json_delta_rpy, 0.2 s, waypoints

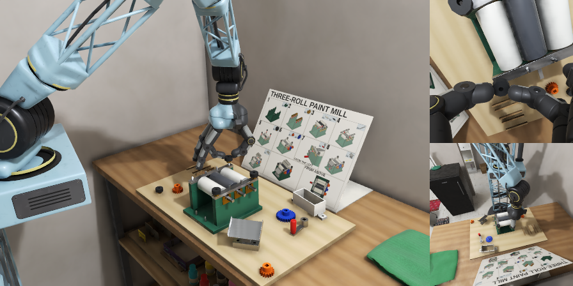R 615 77 151, -5 0 -100, -97 25 5, 18, tips 0 -22 158, 30 95 176, 0 19 160, -30 95 176. Base. Camera 84 -971 720, 39 83 -41, 89 -45 -6

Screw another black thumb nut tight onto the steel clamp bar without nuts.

{"arm": {"position": {"x": 0.1, "y": 0.0, "z": -1.9}, "grip": 0.02, "thumb": {"thumb_x": 0.0, "thumb_y": 6.5, "thumb_z": -3.8}, "index": {"index_x": 0.0, "index_y": -0.1, "index_z": 0.1}, "middle": {"middle_x": 0.0, "middle_y": -11.8, "middle_z": -5.9}, "ring": {"ring_x": 0.0, "ring_y": 0.5, "ring_z": -0.2}}}
